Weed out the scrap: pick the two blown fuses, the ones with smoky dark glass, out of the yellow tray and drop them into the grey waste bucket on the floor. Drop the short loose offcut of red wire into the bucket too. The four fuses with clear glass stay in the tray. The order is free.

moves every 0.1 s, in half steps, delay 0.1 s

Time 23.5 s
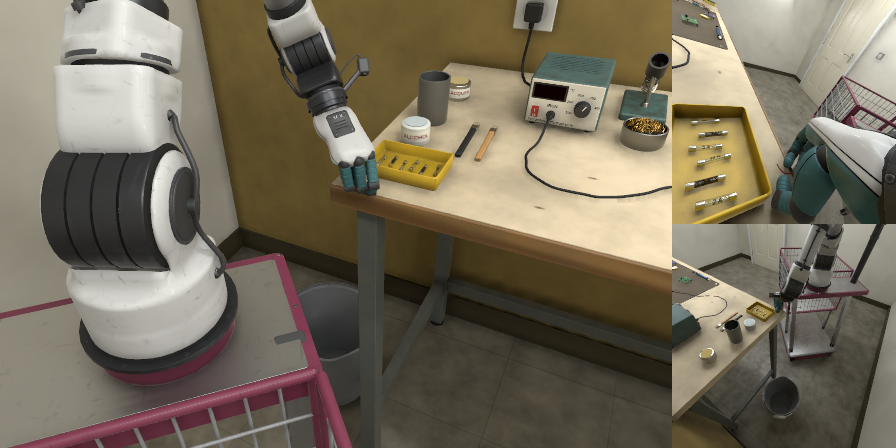C536 R507615429515599503533498406005t517533606i518562608m507543574r490540566e455483416

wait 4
R498500499
Rt500505500i500495500
hold
Ri500495500
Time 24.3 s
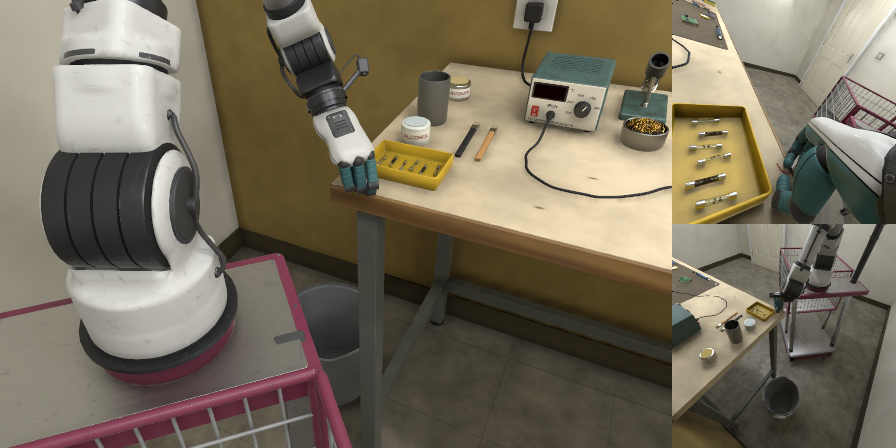C536 R507615429515599503533498406002t517534606i518560608m507543574r490540566e454483417

Ri501495500
R499500497i501495500
Rt500496500i501495500
Rt500499500i500498499
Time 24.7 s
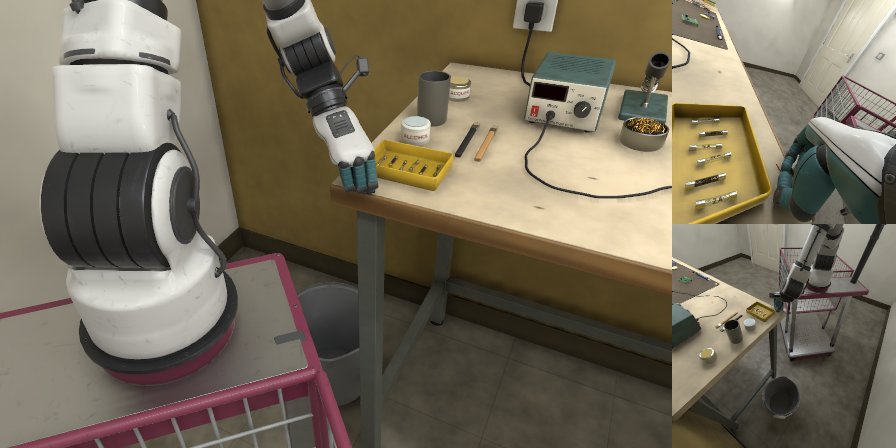C536 R507615429515599503533498406000t517537606i519553608m507543574r490540566e454483417

Rt500503499i500497498m500500498r500500498
Rt501506498i501496497m500500497r500500497
R499500497i501496498m500500497
Rt501505498i501496498m500500497r500500497
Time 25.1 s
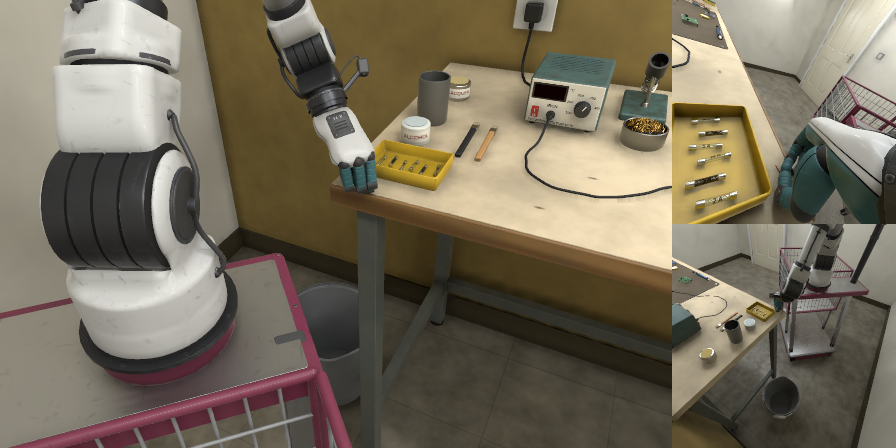C536 R507615429515599503533498406000t518539605i520550606m507543572r490540564e454484417

Ri500496499m500500497r500500497
Rm500500497
Rm500500497r500500497
Rt501505498i501496498m500500497
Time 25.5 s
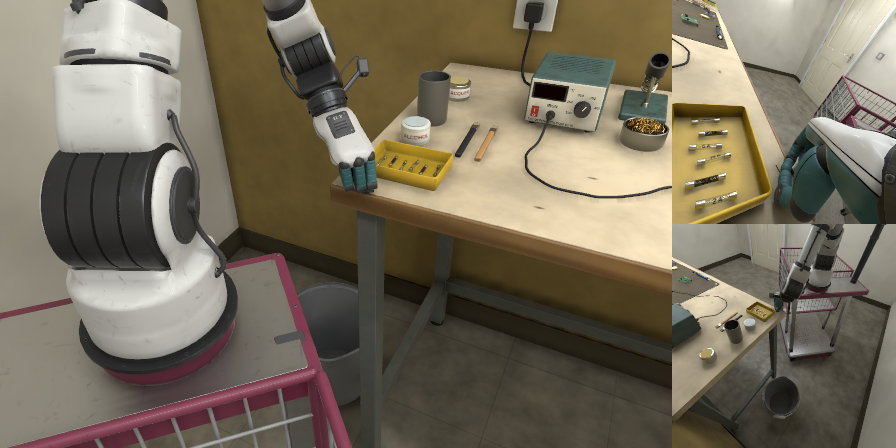C536 R507615429515599503533498406000t518539605i520550606m507544568r490540561e454484417

R499494497m500500497r500501497
R499488497m500500497
R498482499t500506498i500495498m500500497r500501498
R500478500m500501498r500501498
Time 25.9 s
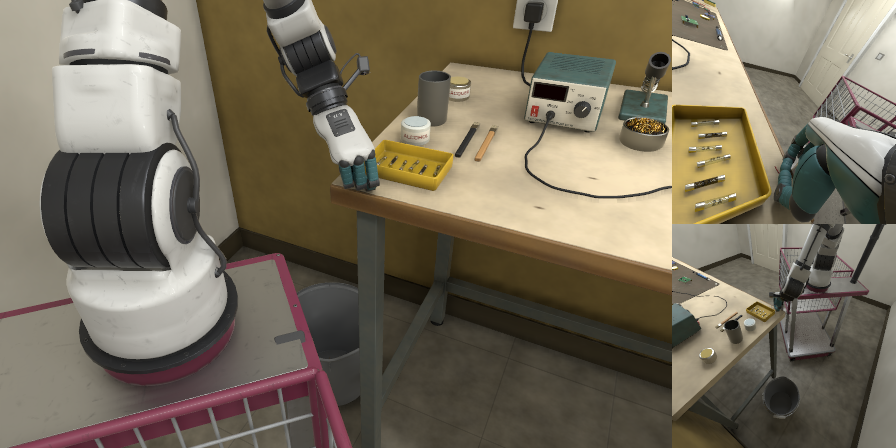C536 R508614429515599503533498406000t518539605i520550606m507544565r490541558e454483416

R500480500
R500488500t501506497m500501499r500501499
hold
Rr500501500
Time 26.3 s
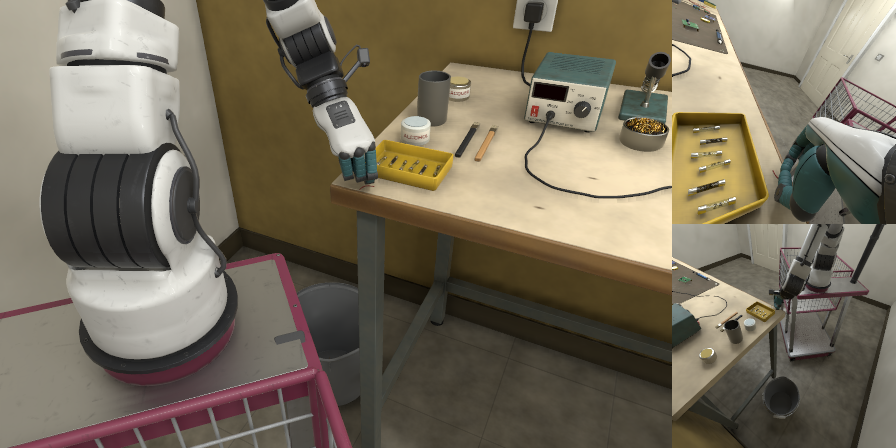C536 R508612429515599503533498406000t517539606i519550607m507545563r490543556e454481414

Ri501496497
Rt500502499i500501499m500499503r500499503
Rt500496500i499508500m499499507r500499505
Rt500492500i499512501m499498508r500497508
Ri499510501m500500508r500498507
Rm500500505r500499505
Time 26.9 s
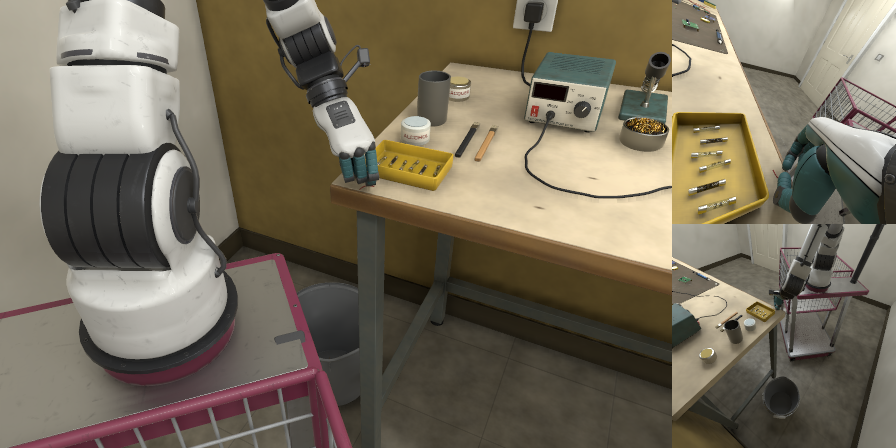C536 R508612429515599503533498406001t517535606i519559607m506543570r490541562e454481414

Rt500499501
hold
Ri500499500m500500501
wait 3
R499500497
R498504499
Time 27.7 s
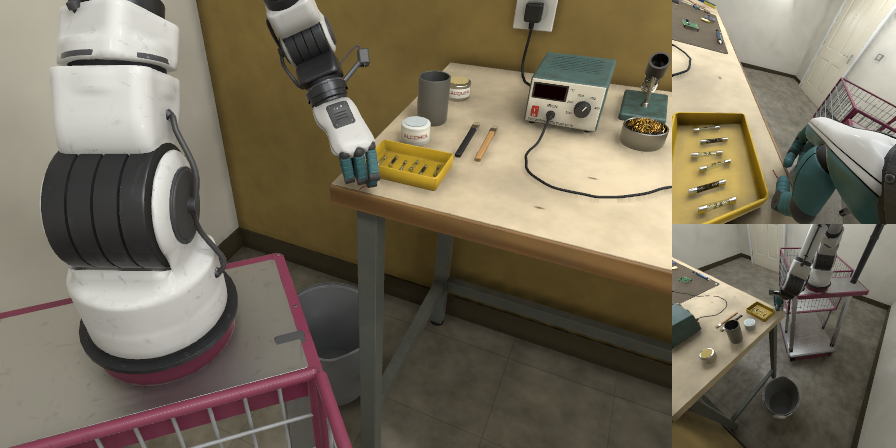C536 R508612429515599503533498406005t517532607i518562608m506543574r490540566e454481414

R498504499500502500500
R500504500
R501504498
R499504497503502499500e512502503
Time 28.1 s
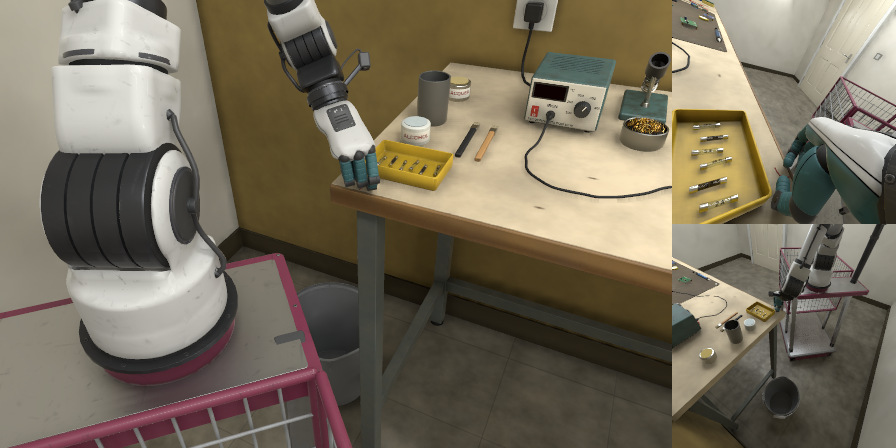C536 R508613429515599503532498405005t517532607i518562608m506543574r490540566e454483416

R499504497e517502499
R498504499500500500500e513502501
R498504499
R498504499
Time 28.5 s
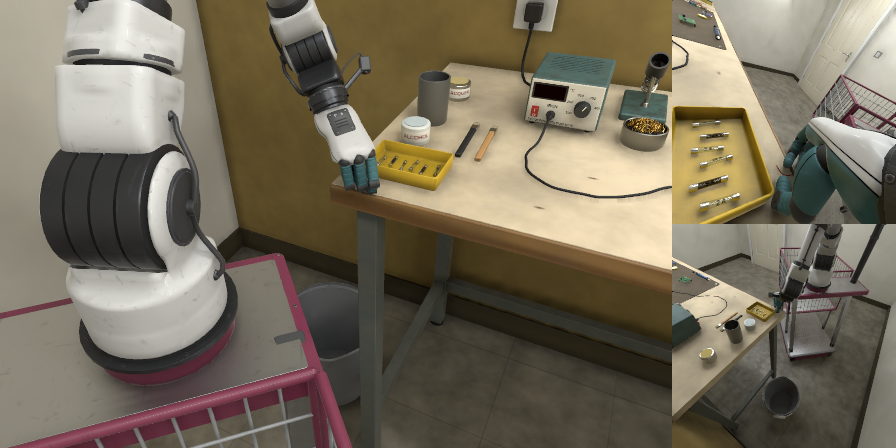C536 R508615429515599503532498405005t517532607i518562608m506543574r490540566e457483415

R499504497
R499496497
hold
hold
